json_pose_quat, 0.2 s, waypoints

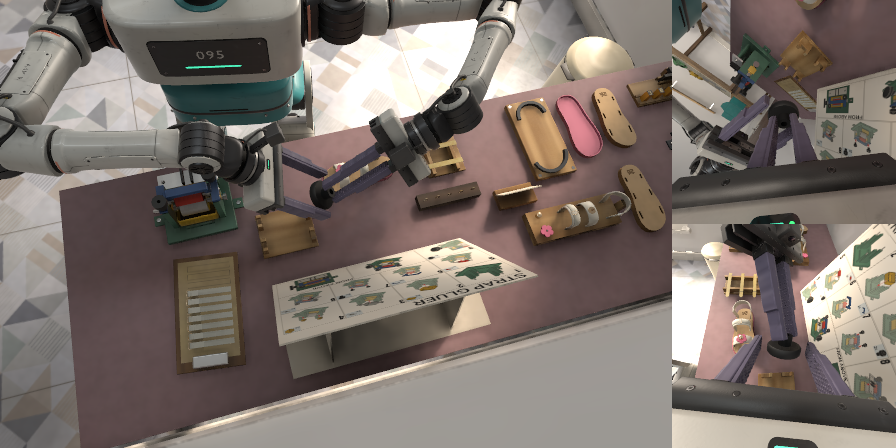R 379 181 181, 0 67 -74, 100 0 1, 74. L 376 206 190, 31 -83 -46, 57 55 -61, 21. Base. Camera 727 152 999, -33 6 -94, 8 100 4
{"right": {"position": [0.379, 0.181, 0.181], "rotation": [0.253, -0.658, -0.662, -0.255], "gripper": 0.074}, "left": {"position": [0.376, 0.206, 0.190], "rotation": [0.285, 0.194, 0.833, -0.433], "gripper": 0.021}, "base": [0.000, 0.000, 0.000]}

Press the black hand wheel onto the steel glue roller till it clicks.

{"right": {"position": [0.379, 0.200, 0.160], "rotation": [0.253, -0.657, -0.663, -0.254]}, "left": {"rotation": [0.283, 0.193, 0.837, -0.427], "gripper": 0.013}}
